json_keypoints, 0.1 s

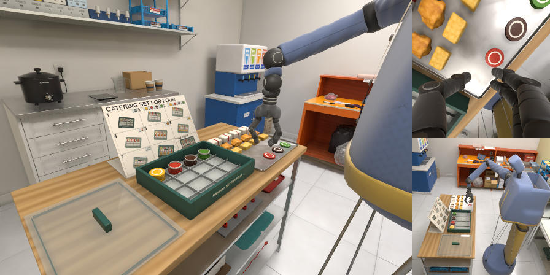R 574 -435 100, 0 0 -100, -83 -56 0, 41, tips 0 -33 176, 15 31 178, -15 31 178. Base. Camera 132 407 471, 65 -66 -37, -71 -71 3
{"arm": {"points": [573.3, -435.6, 220.4, 598.9, -418.1, 100.5, 548.1, -452.1, 100.3], "thumb": [0.0, -32.8, 176.0], "index": [15.2, 30.9, 178.3], "middle": [-15.2, 30.9, 178.1]}, "base": [0.0, 0.0, 0.000]}

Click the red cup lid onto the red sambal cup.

{"arm": {"points": [561.6, -469.5, 219.6, 587.5, -453.3, 99.5, 535.5, -486.5, 99.7], "thumb": [0.0, -33.0, 176.1], "index": [15.2, 30.8, 178.4], "middle": [-15.2, 31.7, 177.9]}}
